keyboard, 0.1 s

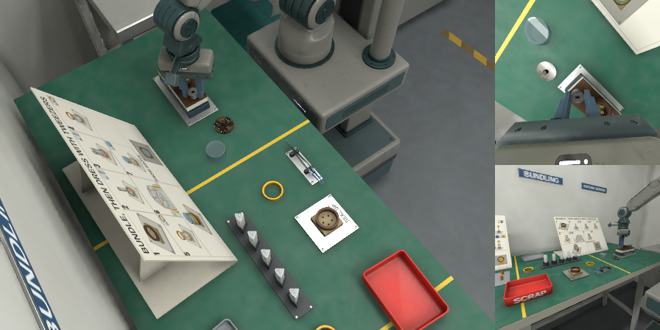R -168 909 728, 0 100 0, -99 0 12, 24. Camera 980, -4 86 50, 100 5 0

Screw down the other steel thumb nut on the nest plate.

> e13 x6
